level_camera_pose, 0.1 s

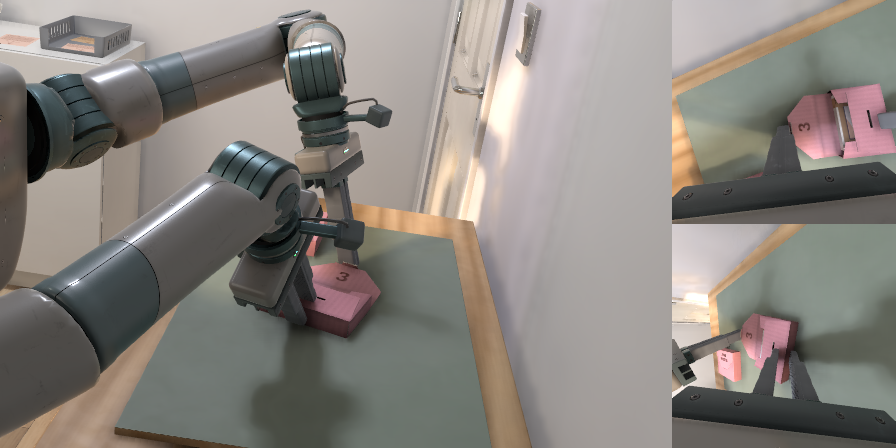R 20 451 833, 23 76 60, -27 65 -71, 20. L 81 460 997, 31 94 -13, -35 -1 -94, 0. Base. Camera 486, 5 38 92, 99 -14 0
R505613458523576560473565429020 L520615499531594487465499406000 B500500500

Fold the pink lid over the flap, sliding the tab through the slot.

R505613459523576560472565429020 L520610497522594475468483407000
